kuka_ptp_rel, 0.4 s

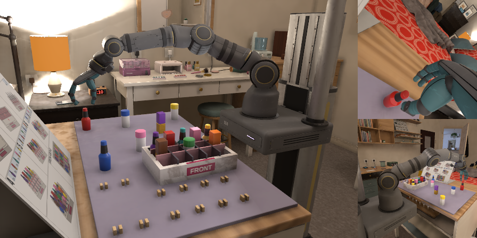R joints 34 59 41 49 -43 45 13, 684 -165 113, 0 0 -100, 97 -23 0, 43, tips 12 12 105, 18 67 105, 3 67 105. Torso joints 471. Base. Camera 767 843 377, -38 -87 -32, -92 39 2

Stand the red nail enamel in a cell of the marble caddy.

PTP_REL {A1 0.06, A2 0.55, A3 -0.59, A4 1.01, A5 -0.33, A6 -1.51, A7 0.59}
GRIP(35.7)
SET_thumb({thumb_x -0.1, thumb_y 4.8, thumb_z 0.0})
SET_index({index_x 0.0, index_y -4.1, index_z 0.0})
SET_middle({middle_x 0.0, middle_y -4.1, middle_z 0.0})
